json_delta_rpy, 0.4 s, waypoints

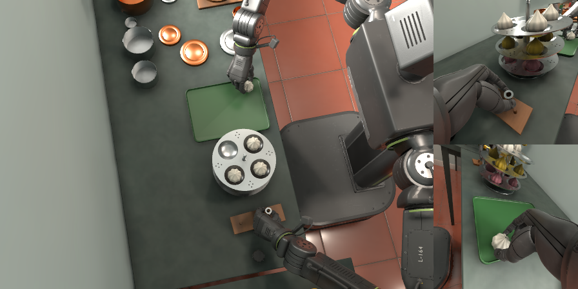R 358 -186 25, -20 17 -97, 64 76 0, 18, tips 12 17 104, 12 60 106, 6 36 63, -8 34 55, -18 33 50. L 383 197 36, -27 -46 -85, -86 50 0, 7, tips 13 -26 105, 13 -54 105, 5 -37 62, -8 -34 55, -18 -33 50. Base. Camera 561 362 1402, -5 -27 -96, -98 20 0

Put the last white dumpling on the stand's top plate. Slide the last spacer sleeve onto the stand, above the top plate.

{"right": {"position": {"x": -0.1, "y": -0.1, "z": 0.0}, "grip": 0.03, "thumb": {"thumb_x": 1.1, "thumb_y": 4.9, "thumb_z": -0.9}, "index": {"index_x": 1.2, "index_y": -5.4, "index_z": -1.1}, "middle": {"middle_x": 0.0, "middle_y": 0.0, "middle_z": -3.2}, "ring": {"ring_x": 0.0, "ring_y": 0.0, "ring_z": -3.4}, "little": {"little_x": 1.0, "little_y": 0.0, "little_z": -2.0}}, "left": {"position": {"x": 1.7, "y": -1.0, "z": 12.5}, "rotation": {"roll": -0.1, "pitch": 0.0, "yaw": 0.0}, "grip": 0.00, "thumb": {"thumb_x": 0.0, "thumb_y": -4.4, "thumb_z": -1.8}, "index": {"index_x": -0.1, "index_y": 4.5, "index_z": -1.8}, "middle": {"middle_x": 0.0, "middle_y": 0.0, "middle_z": -3.0}, "ring": {"ring_x": 0.0, "ring_y": 0.0, "ring_z": -2.0}, "little": {"little_x": 1.0, "little_y": 0.0, "little_z": -2.0}}, "base": {"forward": 0.0, "left": -0.3, "turn_left": 0.0}}
